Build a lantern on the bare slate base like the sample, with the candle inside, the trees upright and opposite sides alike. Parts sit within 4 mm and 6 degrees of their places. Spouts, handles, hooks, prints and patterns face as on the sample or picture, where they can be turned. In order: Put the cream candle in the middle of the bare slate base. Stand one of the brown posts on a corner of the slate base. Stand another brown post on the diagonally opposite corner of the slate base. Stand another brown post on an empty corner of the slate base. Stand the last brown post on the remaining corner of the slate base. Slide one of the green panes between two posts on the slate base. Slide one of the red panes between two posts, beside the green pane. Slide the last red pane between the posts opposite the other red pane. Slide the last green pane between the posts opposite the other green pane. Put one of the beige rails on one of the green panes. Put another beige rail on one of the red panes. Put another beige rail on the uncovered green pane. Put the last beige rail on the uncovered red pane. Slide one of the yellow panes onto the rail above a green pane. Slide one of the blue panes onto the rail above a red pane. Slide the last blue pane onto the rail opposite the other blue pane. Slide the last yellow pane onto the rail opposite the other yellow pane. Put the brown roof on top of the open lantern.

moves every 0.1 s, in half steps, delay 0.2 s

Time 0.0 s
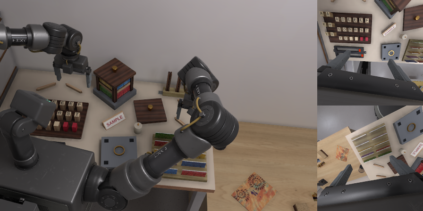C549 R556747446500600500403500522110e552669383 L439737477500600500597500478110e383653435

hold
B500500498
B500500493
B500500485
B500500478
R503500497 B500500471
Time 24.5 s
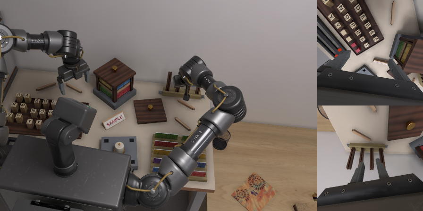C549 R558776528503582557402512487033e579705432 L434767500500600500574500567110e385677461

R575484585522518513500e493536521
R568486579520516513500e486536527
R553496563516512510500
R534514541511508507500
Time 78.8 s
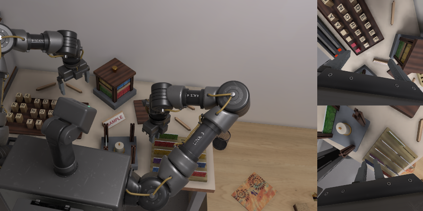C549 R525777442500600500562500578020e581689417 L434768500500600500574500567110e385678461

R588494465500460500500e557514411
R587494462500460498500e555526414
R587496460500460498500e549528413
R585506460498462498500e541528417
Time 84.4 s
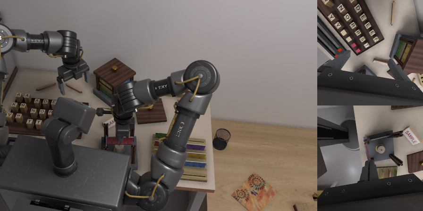C549 R487770435494600499490500599002e548673430 L434768500500600500574500567110e386678461

hold
hold
R498508502
R498514500
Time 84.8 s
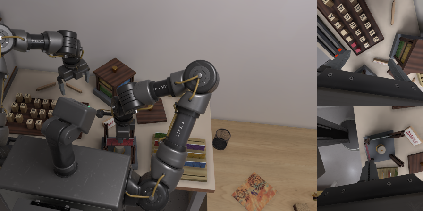C549 R487770435494600499490500599002e548673430 L434767499500600500574500567110e386678461

R500516498502500498500
R504512499
R502514500501500496500
R498520500499500494500
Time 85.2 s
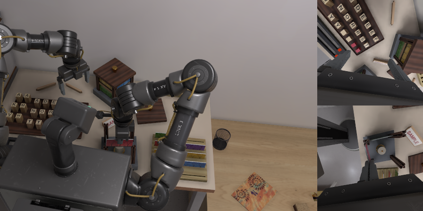C549 R487773435495600500490499599002e547674431 L434768500500600500574500567110e385678461

R496532499500500492500e460506522
R496542499500500492500e456512529
R498550500
R498554500500502498500
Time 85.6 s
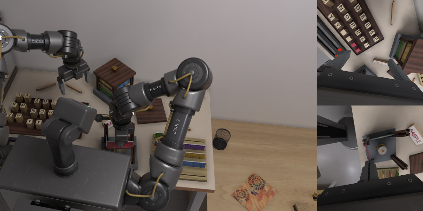C549 R487778435499600500490500599002e540676436 L434768500500600500574500567110e386678461

R500560500
R502562500
R500564500
R500562498e477550536
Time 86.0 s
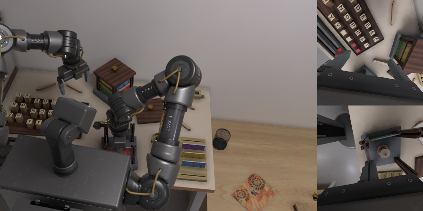C549 R486790435501600500491500600002e535685445 L434767500500600500574500567110e386677461

R500550498
R500530500502502500500
R500514500
hold
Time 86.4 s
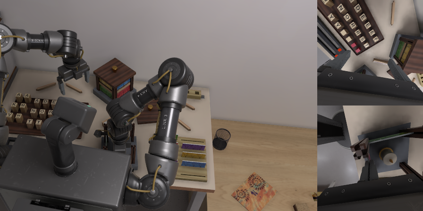C549 R486801435501600500491500600002e531694451 L434768500500600500574500567110e386677461

R500502498
hold
hold
R500502500498500500518
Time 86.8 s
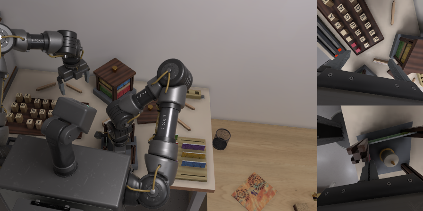C549 R487802435500600501492499600002e531694451 L434768500500600500574500567110e386677461

hold
hold
hold
hold
hold
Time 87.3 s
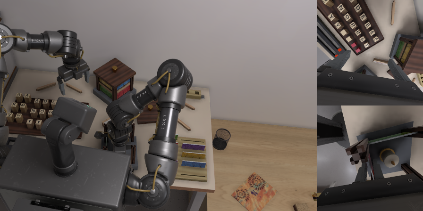C549 R487803435500600500492500600020e531694451 L434768500500600500574500567110e386677461

R500486498
R500466498
R500440500
R502414500
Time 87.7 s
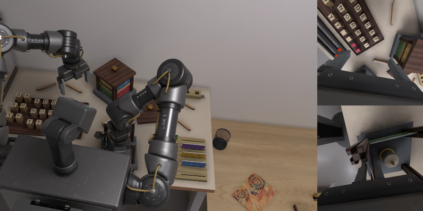C549 R487801435501600500492500600020e532692449 L434768500500600500574500567110e386677461

R513400505e547420429
R531400515500502500500e565428421
R555422529500504500500
R582460543500506500500
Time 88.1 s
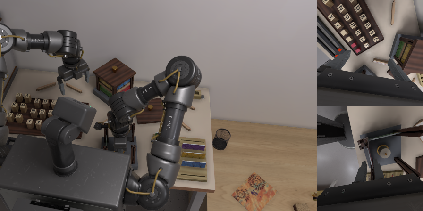C549 R488783435501600500492500600020e542677436 L434768500500600500574500567110e386678461

R599498551500508500500
R603524552500510500500
R599538551500508500500e575546486
R598542549500508498500e564546488
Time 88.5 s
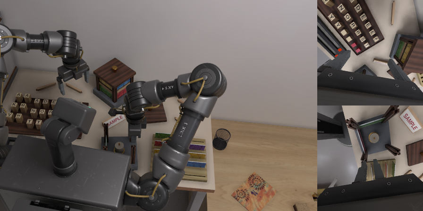C549 R505776444500600500496500600020e562680428 L434767500500600500574500567110e385677461

R598544549500508498500e560548487
R598550549500508498500e558550489
R584560544500506500500e551564499
R562570533500504498500e542574512
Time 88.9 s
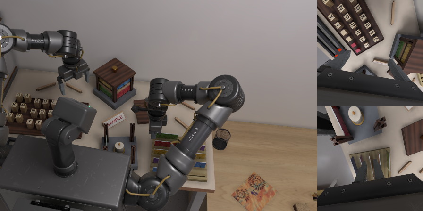C549 R525785455500600500502500600020e575690426 L434767499500600500574500567110e385678461

R539572519500504498500
R516560510
R505540503
hold
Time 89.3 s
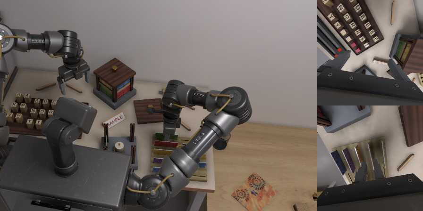C549 R537798461500600499506501600020e581703428 L434768500500600500574500567110e385678461

hold
hold
hold
R500516500
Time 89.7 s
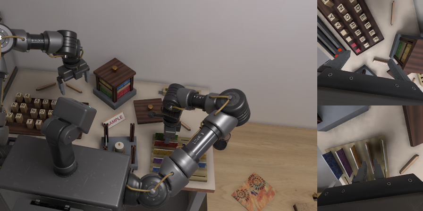C549 R537802461500600500506500600020e581704429 L434767500500600500574500567110e385678461

R498532500
R500538500
R500532500
R500520500
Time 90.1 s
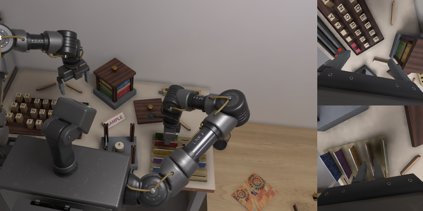C549 R537806461500600500506500600020e581708431 L434767500500600500574500567110e386678461

hold
hold
R500498500500500500480
hold
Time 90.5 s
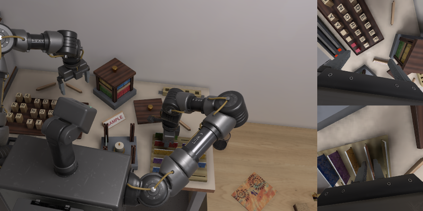C549 R537809461500600500506500600020e581710432 L434767500500600500574500567110e386678461

R500500500
hold
R500496500
R500480500
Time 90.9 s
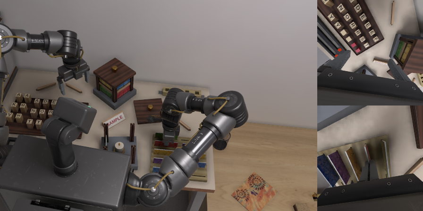C549 R537809461500600500506500600002e581710432 L434767500500600500574500567110e386678461

R500458500
R500430500e499448475
R498410498
R494398499
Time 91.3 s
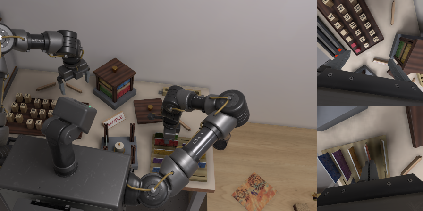C549 R537801461500600500506500600002e581704429 L434768500500600500574500567110e386678461

R486392499500498500500
R469396501
R448408503500496502500
R423430503498494502500e446448510
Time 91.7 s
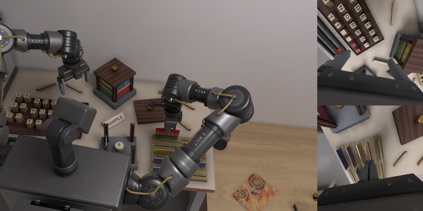C549 R534780461500600501505499600002e579691423 L434767500500600500574500567110e386678461

R405450505499492504500e435456522
R392470506499492504500
R388484505499492504500
R388492505499492504500
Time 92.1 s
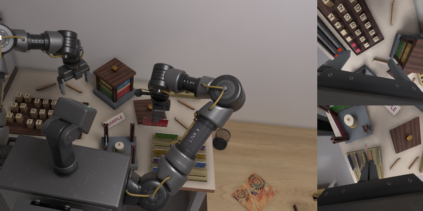C549 R516768462498600500500500600002e566682427 L434767500500600500574500567110e386678461

R390496506501492506500
R399496504501494506500
R409500502501494504500e434494528
R438512502
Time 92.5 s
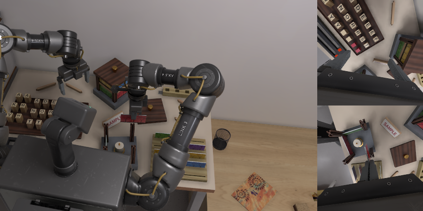C549 R493767463495600499495500600002e551681435 L434768500500600500574500567110e386678461

R465522502
R487518501500498502500
hold
hold
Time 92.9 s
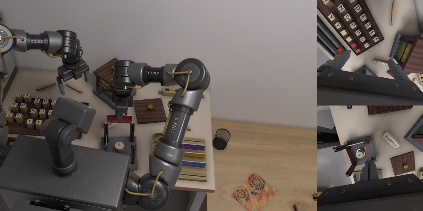C549 R484770463494600499492500600002e543682439 L434768500500600500574500567110e386678461

hold
hold
hold
R500506500
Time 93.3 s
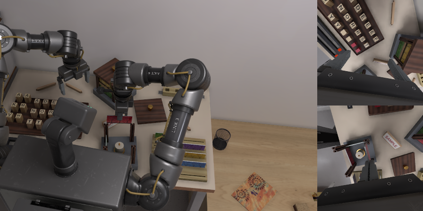C549 R484770463494600499492500600002e544682439 L434767499500600500574500567110e386678461

R502512500
R502514498
R504514499
R502514498501500496500
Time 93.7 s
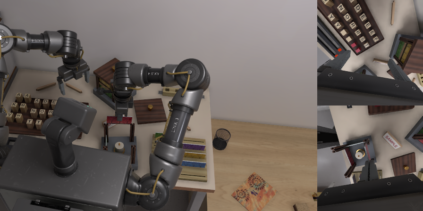C549 R484772463494600499492500600002e544683440 L434768500500600500574500567110e386678461

R498520500502500492500
R496530499502500490500
R496542499500500492500
R496552499
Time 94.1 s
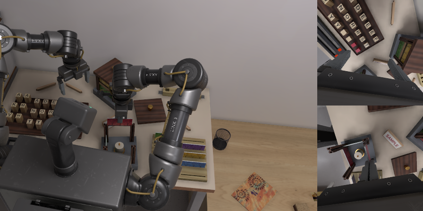C549 R484777463498600500492500600002e541684443 L434767499500600500574500567110e386678461

R498556500
R500560498
R502562498
R500564500502498500500e486540524
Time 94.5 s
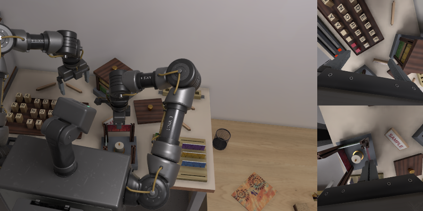C549 R484788463500600500492500600002e538692448 L434768500500600500574500567110e386678461

R500562500
R498548500
R500530498500500500500
R500514498
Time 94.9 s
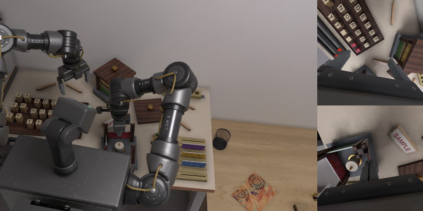C549 R484801463500600500491500600002e536700452 L434768500500600500574500567110e385678461

hold
R500502500
hold
hold
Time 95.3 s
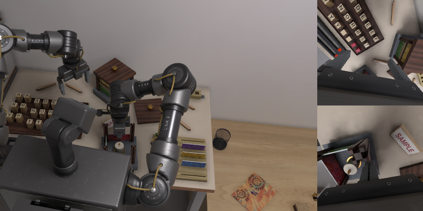C549 R484802462500600500491500600002e536701453 L434767499500600500574500567110e385677461

R500502500500500500518
hold
hold
hold
R500486500
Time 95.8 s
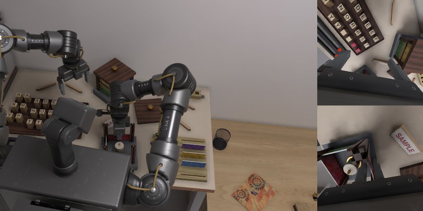C549 R484803463500600500491500600020e536701453 L434768500500600500574500567110e385678461

R500466500
R500440500
R500418498
R512404501
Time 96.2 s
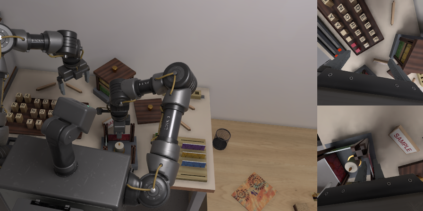C549 R484796463500600501491499600020e537697451 L434768500500600500574500567110e385678461

R532400505498502500500e532432448
R559422509498504500500
R587456514500508500500
R605494518500508500500
